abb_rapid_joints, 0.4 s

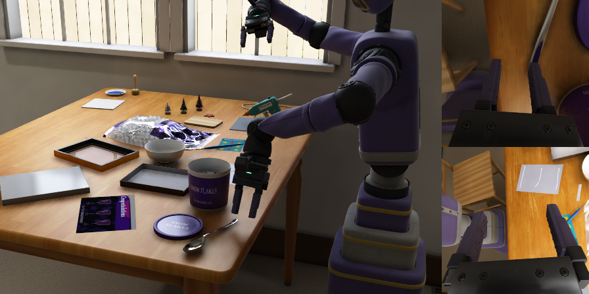R joints 97 39 -57 74 -51 92 -37, 407 -68 325, -15 81 -57, 97 3 -22, 68. L joints 55 90 -74 109 -125 72 110, 290 432 38, 7 42 -90, 98 -18 0, 31. Torso joints 276. Camera -1 1486 580, 29 -89 -34, -95 -32 1
T_ROB_R: MoveAbsJ [97.2,38.6,-57.1,74.0,-50.6,91.7,-37.3], vmax, fine, tool0;
T_ROB_R: g_MoveTo 68.0;
T_ROB_L: MoveAbsJ [55.5,90.1,-73.5,108.8,-124.9,72.4,109.9], vmax, fine, tool0;
T_ROB_L: g_MoveTo 30.7;
Set_torso [276.2];

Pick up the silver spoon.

T_ROB_R: MoveAbsJ [97.2,38.5,-57.1,73.9,-50.6,91.7,-37.3], vmax, fine, tool0;
T_ROB_L: MoveAbsJ [56.5,88.2,-72.2,101.7,-123.1,70.6,101.9], vmax, fine, tool0;
